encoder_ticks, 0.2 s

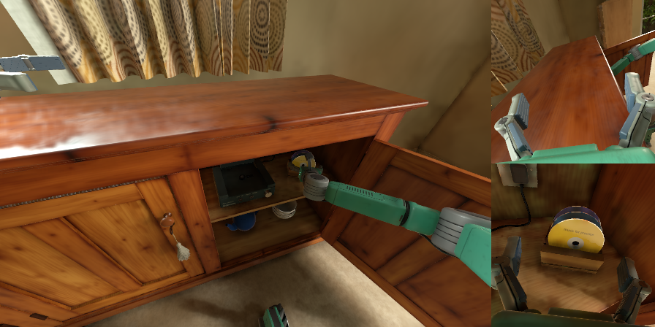R joints 38 51 120 100 -15 66 90, 638 -429 124, 87 -38 -32, -40 -91 -1, 116. L joints 150 52 28 101 36 -53 72, 518 232 556, 19 -98 -7, -98 -19 -7, 116. Torso joints 21. Base. Camera 126 -20 607, 76 -19 -62, -24 -97 0
2480,2625,3419,3191,1880,2796,3068,116,3754,2635,2363,3192,2458,1446,2871,116,21,0,0,2048

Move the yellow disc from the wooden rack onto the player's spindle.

2482,2627,3419,3183,1901,2804,3063,116,3755,2636,2363,3192,2458,1446,2871,116,21,0,0,2048
